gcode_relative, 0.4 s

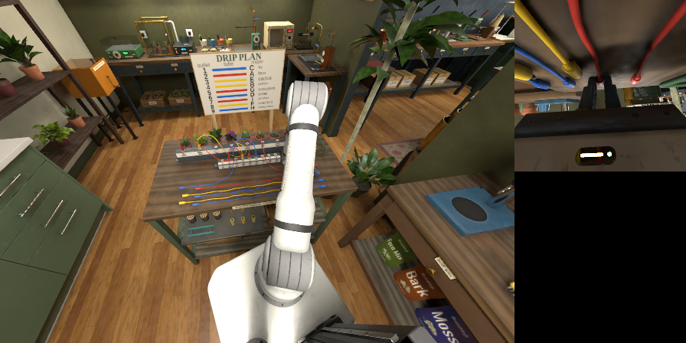R 393 -442 15, -22 -74 -64, 96 -29 0, 11. Base. Head -26 49. Camera -7 116 719, 59 -29 -75, -45 -90 0

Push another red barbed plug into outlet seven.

G91 G1 X7.2 Y8.2 Z60.6 A6.9 B-6.2 C-4.5 S0.0
